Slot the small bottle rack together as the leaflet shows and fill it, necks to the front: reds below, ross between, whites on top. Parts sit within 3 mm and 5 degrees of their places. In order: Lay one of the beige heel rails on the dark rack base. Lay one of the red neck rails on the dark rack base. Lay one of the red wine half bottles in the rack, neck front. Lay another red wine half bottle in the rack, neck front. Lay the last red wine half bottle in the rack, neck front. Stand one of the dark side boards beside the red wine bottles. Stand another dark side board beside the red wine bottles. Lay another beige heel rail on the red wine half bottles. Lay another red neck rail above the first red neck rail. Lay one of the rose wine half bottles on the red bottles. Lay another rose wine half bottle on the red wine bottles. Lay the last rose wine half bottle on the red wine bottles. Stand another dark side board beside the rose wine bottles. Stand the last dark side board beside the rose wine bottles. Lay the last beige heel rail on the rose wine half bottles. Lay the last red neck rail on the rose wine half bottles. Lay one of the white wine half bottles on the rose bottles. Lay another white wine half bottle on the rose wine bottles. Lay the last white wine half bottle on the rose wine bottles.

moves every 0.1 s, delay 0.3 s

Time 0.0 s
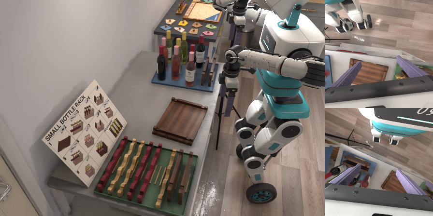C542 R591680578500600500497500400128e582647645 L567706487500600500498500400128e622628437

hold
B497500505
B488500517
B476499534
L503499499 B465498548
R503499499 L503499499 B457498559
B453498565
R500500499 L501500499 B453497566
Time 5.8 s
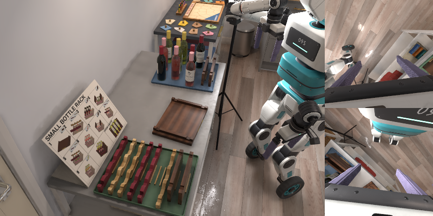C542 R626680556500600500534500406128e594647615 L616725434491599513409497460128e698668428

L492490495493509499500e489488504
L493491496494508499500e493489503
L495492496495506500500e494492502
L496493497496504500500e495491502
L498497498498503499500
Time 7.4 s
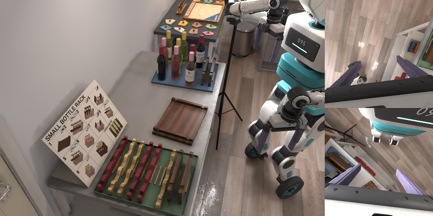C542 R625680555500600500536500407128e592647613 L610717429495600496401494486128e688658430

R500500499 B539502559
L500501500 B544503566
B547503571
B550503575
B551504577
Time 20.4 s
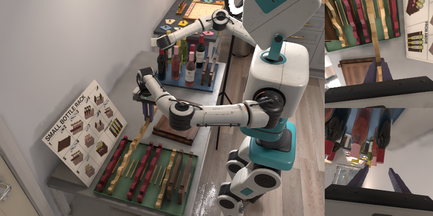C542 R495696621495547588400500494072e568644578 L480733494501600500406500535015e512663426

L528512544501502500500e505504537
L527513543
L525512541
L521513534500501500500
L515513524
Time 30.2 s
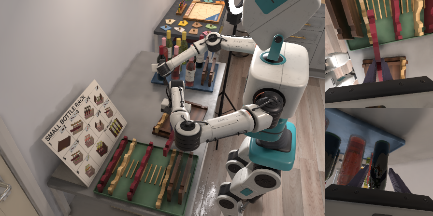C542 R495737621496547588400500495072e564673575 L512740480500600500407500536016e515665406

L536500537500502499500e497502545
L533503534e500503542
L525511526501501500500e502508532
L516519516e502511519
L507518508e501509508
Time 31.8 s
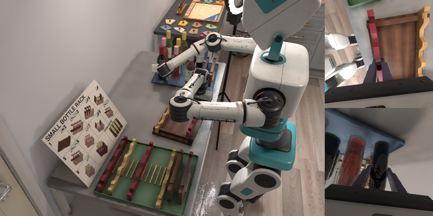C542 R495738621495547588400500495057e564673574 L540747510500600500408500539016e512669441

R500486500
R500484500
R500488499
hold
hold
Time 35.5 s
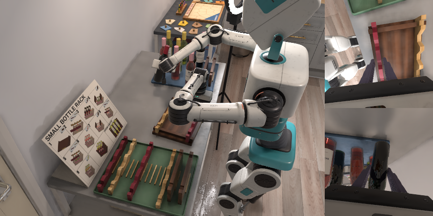C542 R494730603489557581405470508057e565664578 L538743504500600501408500539030e512668436

R502501450486513521500 L484487453
R502501450485513520500 L483488452499498500500
R503500451485513519500 L483489452
R505500452485514519500 L484489452499498500500
R506500453485515518500 L484489452499498500500
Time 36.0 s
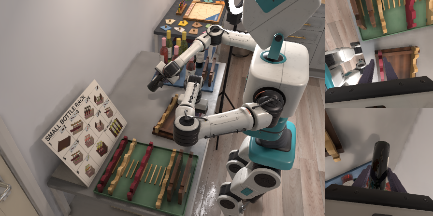C542 R494730576479570569430440539057e564663576 L528735478500600501407500536033e515663406

R507500453484515517500 L483490452499498500500
R507500454483515516500 L484491452
R508500455483516515500 L484491452499498500500
R509500455483516515500 L484492452
R510500455482516514500 L484494454500498500500
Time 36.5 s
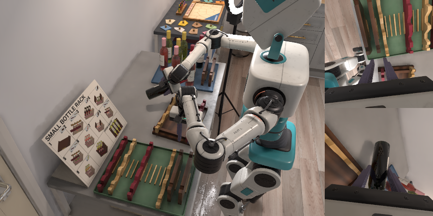C542 R497731549470579553468439572057e563667573 L519729451500600500405500532033e530662379

R511500456481517513500e499517493 L486498458
R511500456481518512500e498518489 L490508469499499501500
R511500457481517510500e497507489 L493517481
R511499458481516509500e497503489 L497517491
R511502461483516508500e499511490 L499512497
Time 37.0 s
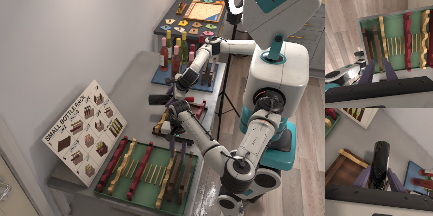C542 R501732527462585537504462592057e562675569 L511726429501600501405500530033e549664363

R509512470487512506500e501517492 L500506500
R505520482492507504500e502517494
R502518491496504502500e503513499
R501512497e502507500
R501505499499500500500e501503501
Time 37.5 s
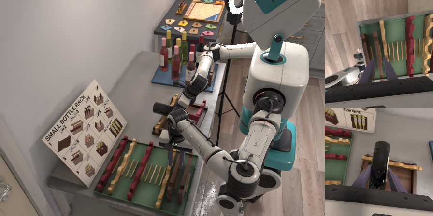C542 R507735506457588521536495593057e561681562 L509733423500600500404500529033e552665361

Re501501503
hold
hold
R500500500
R499502500
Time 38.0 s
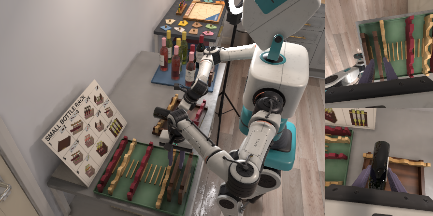C542 R507742504456588518539500592057e562686562 L509733423500600500404500529033e552665361

R499505500
R500506500
R501506499
R501505500
R500505500
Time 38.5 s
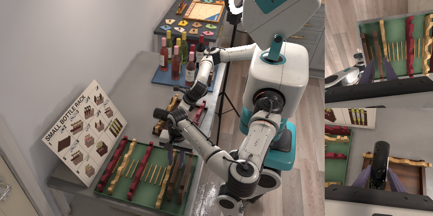C542 R507744504457588519539500592057e562686562 L509733423500600500404500529033e552665361

R500506500500500500510
R500503500500500500505
hold
hold
hold
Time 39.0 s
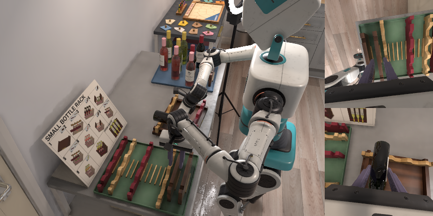C542 R507748504457588519539500592058e562688562 L509733423500600500404500529033e552665361

R501501500
hold
hold
hold
R499495500
R497487501
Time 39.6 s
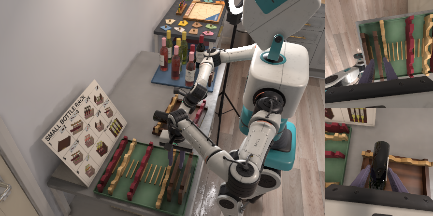C542 R507748504456588519540500592062e562688562 L509733423500600500404500529033e552665361

R495478502
R495473507
R499472522500498502500
R502473537500496503510
R505475546500496503500
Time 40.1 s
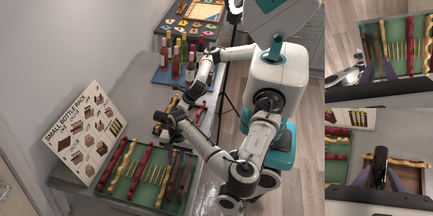C542 R506741504456588519539500592062e562686562 L509733423500600500404500529033e552665361

R506477547500495504500
R506478547501495504500
R507479548501496504500
R507479548501496504500
R508479548501495503500
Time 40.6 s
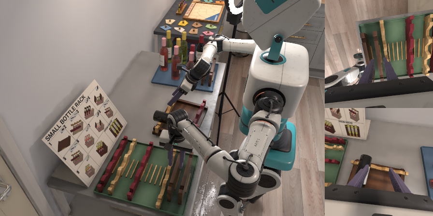C542 R508727526449585515532503595072e569679582 L509733423500600500404500529033e552665361

R508478548501495503500
R509479547500496504500e547488534
R511480547500496504500
R512480547501495504500
R513480547501495504500
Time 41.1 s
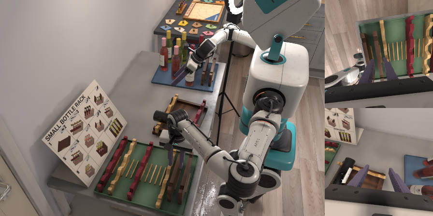C542 R512716550443581511524503597072e590674605 L509733423500600500404500529033e552665361

R515481547501496504500
R516481547501496505500
R517482546501495505500
R519482545501495504500
R520483545502496504500
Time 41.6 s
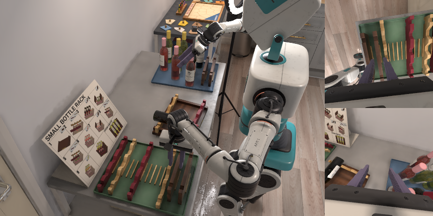C542 R520704579435575506514504599072e620669618 L509733423500600500404500529033e552665361

R521483545502496505500
R522483545501495505500
R521485544501496504500
R519489541502496504500
R515501531502497504500
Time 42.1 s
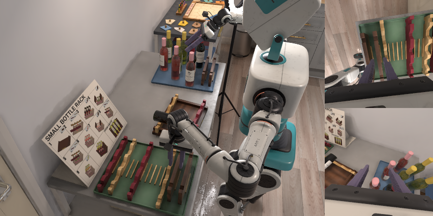C542 R531694604428569502505502600072e649666618 L509733423500600500404500529033e552665361

R510513521501498502500
R505516511500499501500
R502513503
R501508500
hold
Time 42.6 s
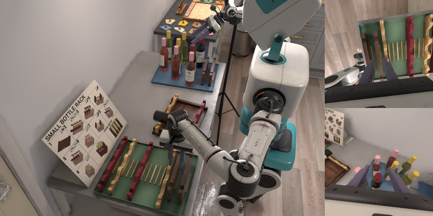C542 R540694621423564499498500600072e665662613 L509733423500600500404500529033e552665361

hold
hold
R499506499500498500500
R499515498500496500500
R499529499500497500500
R500540500
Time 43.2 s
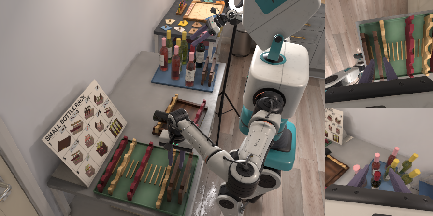C542 R540696621423564499499500600072e666662612 L509733423500600500404500529033e552665361

R501546500
R501548500
R500546500
R500543501
R500535500
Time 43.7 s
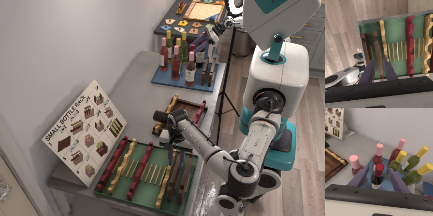C542 R540713621423564496494500600072e665662612 L509733423500600500404500529033e552665361

R501527500
R501519500
R500512500
R500506500
hold
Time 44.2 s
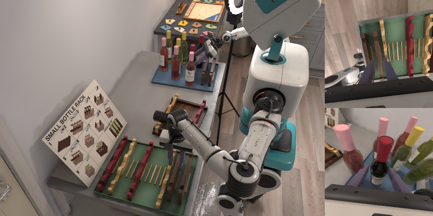C542 R540735621423564496494500600072e661665614 L509733423500600500404500529033e552665361

R500500500
R500500500500500500460
R500500500500500500460
R500500500500500500460
hold
R500500500500500500460
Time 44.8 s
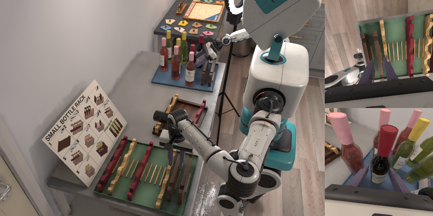C542 R540738620423564496495500600072e660666614 L509733423500600500404500529033e552665361

R500500500500500500490
R500499500500500500490
R500496500500500500490
R500492500
R500486500
R499483500
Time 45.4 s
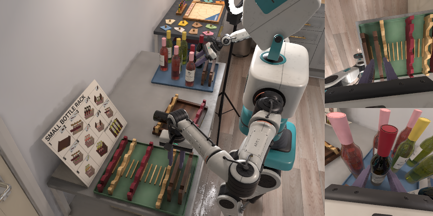C542 R540738621423564496495500600057e660666614 L509733423500600500404500529033e552665361

R500487500
hold
hold
hold
hold
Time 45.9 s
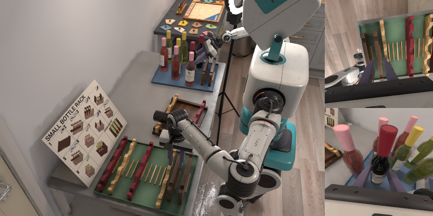C542 R540733621424564496495500600057e662665614 L509733423500600500404500529033e552665361

hold
R500498499
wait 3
R500490499
R500480499
R500465500
R500454500
R499448499
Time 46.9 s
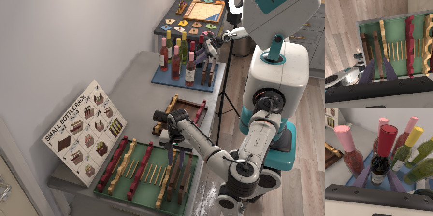C542 R540733620424564496495500600057e662664614 L509733424500600500404500529033e552665361

R498446497501499501500
R497445495503498501500
R495446492505497501500
R492448487507494501500
R488451482510492501500
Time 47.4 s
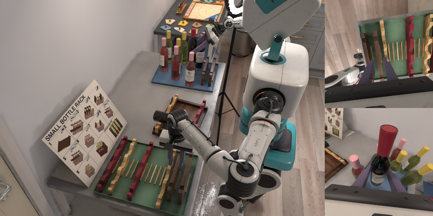C542 R540708620424565496494500600057e665662612 L509733424500600500404500529033e552665361

R484458476515489500500
R480466469519486500500
R477477465520484500500e458503509
R477486464521483500500e459500506 Le500498500
R478494464521482500500e459500504
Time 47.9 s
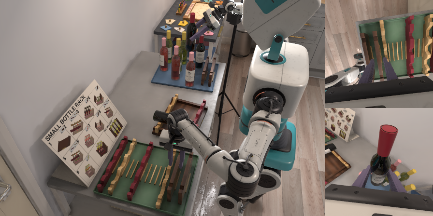C542 R534682612425566498482482597057e655664616 L509733424500600500404500529033e552665361

R479498464521483499500e458501501
R480501464520483499500e461499499
R482504464520482499500e463497496
R486509465520482498500e466498495
R488512465520483498500e468498492
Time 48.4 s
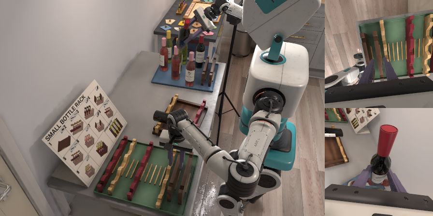C542 R522676593427568502453448571057e631665619 L509733424500600500404500529033e552665361

R490516465520483498500e470498492
R492518465520482497500e471498491
R494521465520482497500
R496525465520482497500
R499528465520482497500
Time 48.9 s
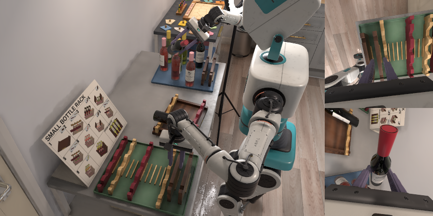C542 R513682573429570506433431528057e612665616 L509733423500600500404500529033e552665361

R500530466519482496500
R502534466519482496500
R503536466519482496500
R505537466519481495500
R505537466519481495500
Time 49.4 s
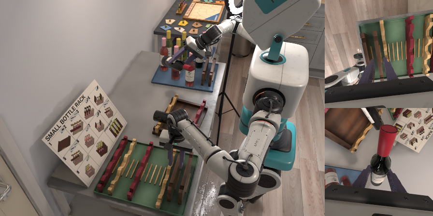C542 R511698554432573509428435476057e596666610 L509733423500600500404500529033e552665361

R505538466519482495500
R505538466518482495500
R505536467517482495500
R504534470516483495500
R503529478512487497500
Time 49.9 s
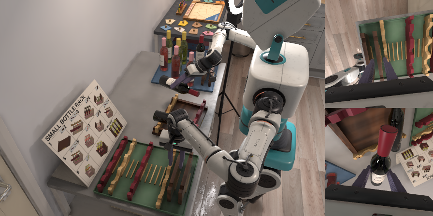C542 R512719536435575513440459431057e580670598 L509733423500600500404500529033e552665361

R503524485508492498500
R503518492504496499500
R501511497
R501504500500499500500
R501500500
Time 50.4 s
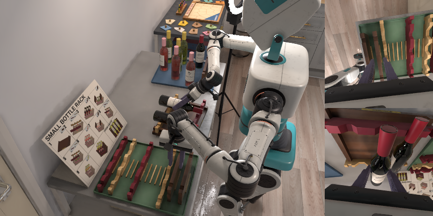C542 R514738521437576516459485410057e569675584 L509733423500600500404500530033e552665361

hold
hold
R500500500
R500502500
R501505500
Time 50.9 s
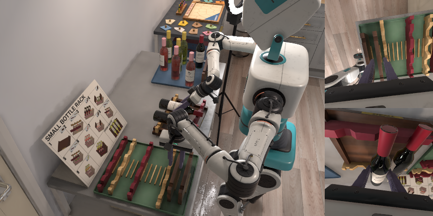C542 R514742521437576515461486409057e569676583 L509733423500600500404500529033e552665361

R501506500
R501506500
R501505500
R501505499
R500506500500501500510
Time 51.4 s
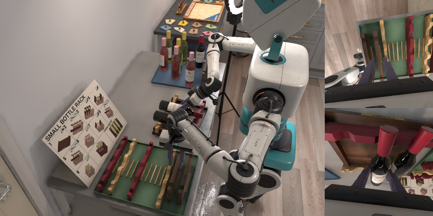C542 R514745521437576515461486409057e569678583 L509733423500600500404500529033e552665361

R500503500500501500506
hold
hold
hold
hold
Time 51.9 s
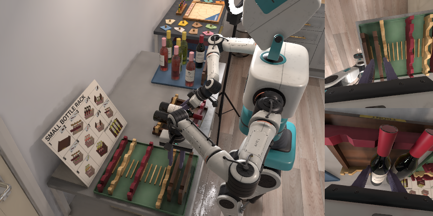C542 R514747521437576516460486409067e569679582 L509733423500600500404500529033e552665361

hold
R500501500
hold
hold
hold
hold
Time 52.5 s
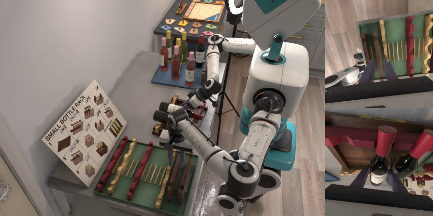C542 R514748521437576516460486409063e569679582 L509733423500600500404500529033e552665361

hold
R500500501
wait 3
R499495501
R498488503
R496479506
R495473509499502500500
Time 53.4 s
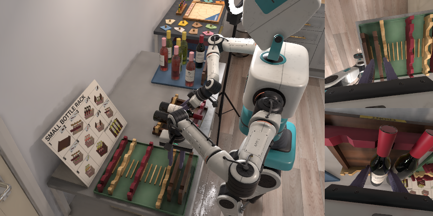C542 R514748521437576516460486409063e569680582 L509733423500600500404500529033e552665361

R497467520493508503500
R500464530488514505509
R503464537484517507500
R505465539483519508500
R505466540482520508500
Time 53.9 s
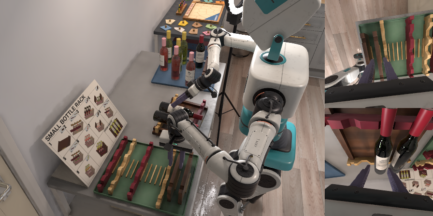C542 R512735526437576516456481412063e572673588 L509733423500600500404500529033e552665361

R505466539482520508500
R505466539481519508500
R505467540481519507500
R505467540481518507500
R506468540481518508500
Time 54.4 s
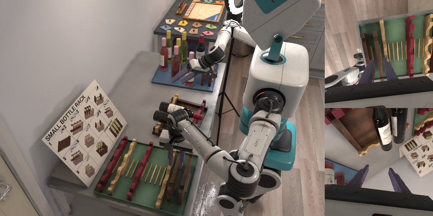C542 R515714549431570515434445449072e591670606 L509733423500600500404500529033e552665361

R508471540480518508500
R509475541480518507500
R511478542480517507500
R512481543480517508500
R514485544479517508500
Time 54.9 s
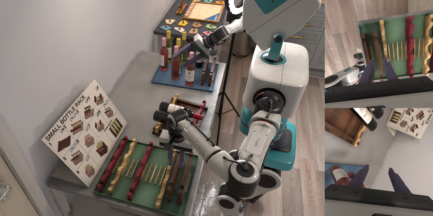C542 R519696572426565514434425498072e616668617 L509733423500600500404500529033e552665361

R515488544479516507500
R517491545479516507500
R518494546478516507500
R520497547478515507500
R521499547478515507500
